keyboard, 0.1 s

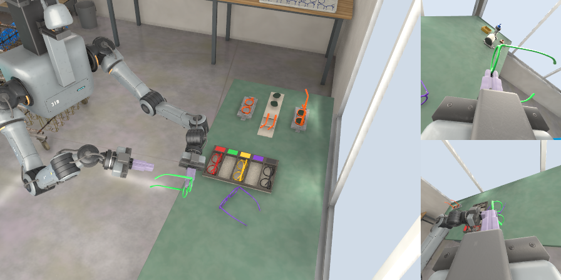R -196 927 824, 95 31 5, -5 31 -95, 0. L -65 1066 862, -10 30 -95, -95 -32 0, 4. Base. Camera 1262, 1 69 72, 100 -2 0

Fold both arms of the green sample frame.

L> x4 B 0 0 2.9
